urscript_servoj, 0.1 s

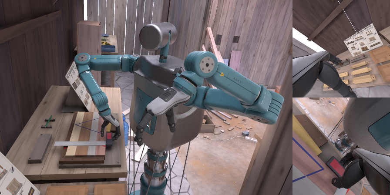R joints 93 36 -120 126 89 -52 -73, 273 -116 65, 30 0 -95, -87 41 -27, 47, tips 15 17 124, 21 79 125, 4 79 125. L joints 23 104 15 109 101 -82 23, 386 436 445, 0 0 -100, -100 0 0, 96, tips 15 12 123, 21 -106 124, 4 -106 125. Torso joints 373. Base. Camera 726 847 788, -53 -74 -41, -83 54 9
servoj([1.6301, 0.6259, -2.0993, 2.2060, 1.5550, -0.8998, -1.2800]) # right
rq_move(130) # right
set_thumb([0.015, 0.017, 0.124]) # right
set_index([0.021, 0.079, 0.125]) # right
set_middle([0.004, 0.079, 0.125]) # right
servoj([0.3967, 1.8160, 0.2642, 1.9097, 1.7690, -1.4268, 0.3975]) # left
rq_move(0) # left
set_thumb([0.015, 0.012, 0.123]) # left
set_index([0.021, -0.106, 0.124]) # left
set_middle([0.004, -0.106, 0.125]) # left
set_torso([0.373])
set_base([0.000, 0.000, 0.0000])

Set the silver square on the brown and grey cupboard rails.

servoj([1.6384, 0.6284, -2.0959, 2.2179, 1.5528, -0.9068, -1.2703]) # right
rq_move(175) # right
set_index([0.021, 0.072, 0.124]) # right
set_middle([0.004, 0.072, 0.124]) # right
servoj([0.3936, 1.8182, 0.2652, 1.9096, 1.7700, -1.4245, 0.3980]) # left
set_base([0.000, 0.000, 0.0004])
